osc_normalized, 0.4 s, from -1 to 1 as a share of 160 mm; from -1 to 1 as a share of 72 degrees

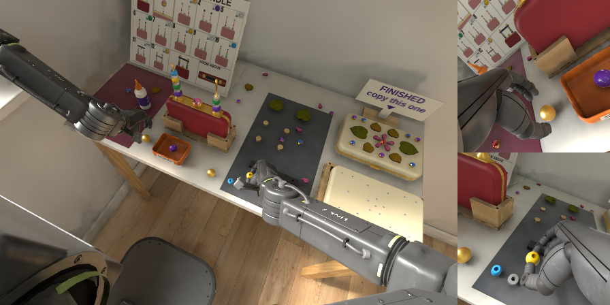R 425 -184 53, 1 42 -91, 100 -1 0, 6, tips 15 25 90, 15 51 92, 6 37 54, -8 33 49, -18 33 44. L 425 165 42, -1 0 -100, -99 -17 1, 45, tips 13 -11 104, 20 -68 105, 6 -68 105, -8 -34 55, -18 -33 50. Base. Camera 149 -220 644, 47 17 -87, 41 -91 4

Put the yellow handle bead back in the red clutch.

[0.216, 0.242, 0.425, 0.000, 0.000, 0.000, 1.00, 0.001, -0.012, 0.006, 0.003, 0.008, 0.002, 0.000, 0.006, -0.010, 0.000, 0.006, -0.004, -0.001, 0.007, -0.004, 0.000, 0.000, 0.000, 0.000, 0.000, 0.000, -0.12, 0.000, 0.000, 0.000, 0.000, 0.000, 0.000, 0.000, 0.000, 0.000, 0.000, 0.000, 0.000, 0.000, 0.000, 0.000, 0.000, 0.000, 0.000]
